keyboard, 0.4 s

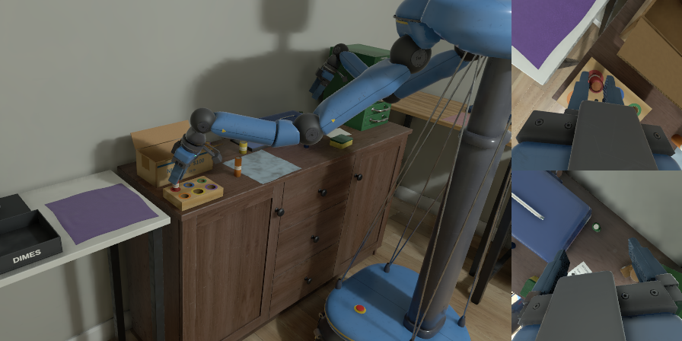R 318 546 2003, -43 90 0, -1 0 100, 94. L -206 633 1215, -38 92 12, 30 0 95, 25. Base. Camera 1511, 3 44 90, 100 -7 0

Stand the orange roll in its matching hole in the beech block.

L> r8 s1 z8
